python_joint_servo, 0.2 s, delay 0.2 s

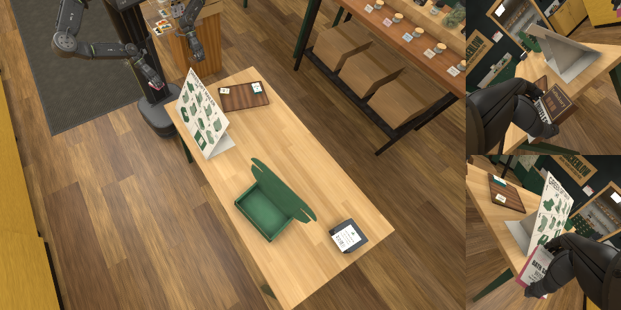R joints 69 52 -118 124 -1 -60 99, 420 -149 154, 13 3 -99, 97 21 14, 75, tips 13 -3 104, 18 85 105, 3 85 106, -10 85 102, -23 81 90. L joints 13 49 -53 124 3 -60 57, 420 152 154, 13 -3 -99, -97 20 -14, 50, tips 13 -7 104, 18 -70 105, 3 -69 105, -11 -69 102, -23 -75 92. Torso joints 911. Base. Camera 1454 -495 1219, -32 31 -90, 67 74 1
right.servo_j([1.199, 0.905, -2.060, 2.166, -0.018, -1.054, 1.723])
right.gripper.move(0.075)
right.move_thumb(0.013, -0.003, 0.104)
right.move_index(0.018, 0.085, 0.105)
right.move_middle(0.003, 0.085, 0.106)
right.move_ring(-0.010, 0.085, 0.102)
right.move_little(-0.023, 0.081, 0.090)
left.servo_j([0.232, 0.863, -0.923, 2.166, 0.046, -1.053, 0.998])
left.gripper.move(0.050)
left.move_thumb(0.013, -0.007, 0.104)
left.move_index(0.018, -0.070, 0.105)
left.move_middle(0.003, -0.069, 0.105)
left.move_ring(-0.011, -0.069, 0.102)
left.move_little(-0.023, -0.075, 0.092)
torso.move(0.911)
base.move(0.000, 0.000, 0.000)

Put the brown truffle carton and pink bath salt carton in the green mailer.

right.gripper.move(0.060)
right.move_thumb(0.013, 0.011, 0.105)
right.move_index(0.017, 0.077, 0.107)
right.move_middle(0.003, 0.082, 0.105)
right.move_ring(-0.010, 0.083, 0.103)
left.servo_j([0.233, 0.863, -0.923, 2.166, 0.047, -1.054, 0.997])
left.gripper.move(0.035)
left.move_thumb(0.013, -0.019, 0.103)
left.move_index(0.018, -0.063, 0.105)
left.move_middle(0.003, -0.065, 0.104)
left.move_ring(-0.011, -0.067, 0.102)
base.move(0.007, -0.122, 0.103)
